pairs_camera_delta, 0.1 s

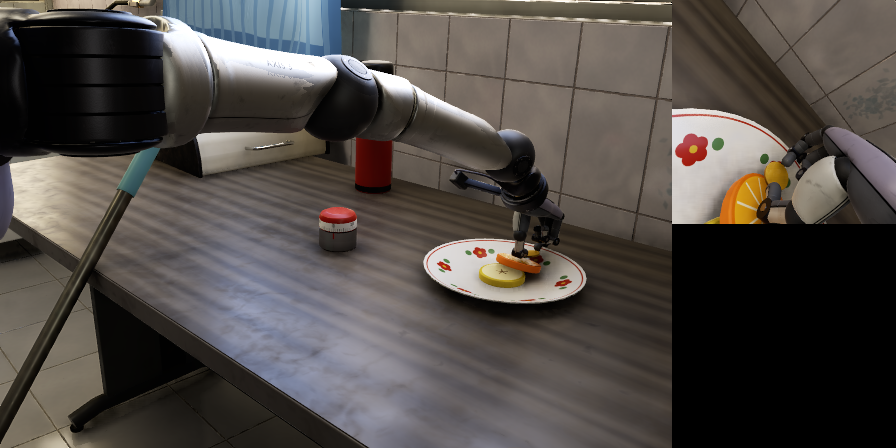R 299 48 1007, 1 94 35, 78 -23 58, 13, tips 14 21 91, 15 56 91, 5 37 54, -9 35 49. Camera 1156, 1 -94 -34

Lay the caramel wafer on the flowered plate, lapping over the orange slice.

position x=+0 y=+1 z=+0 grip=-13 thumb thumb_x=+0 thumb_y=+3 thumb_z=-2 index index_x=+1 index_y=-5 index_z=-2 middle middle_x=+0 middle_y=+0 middle_z=+1 ring ring_x=+0 ring_y=+0 ring_z=+0
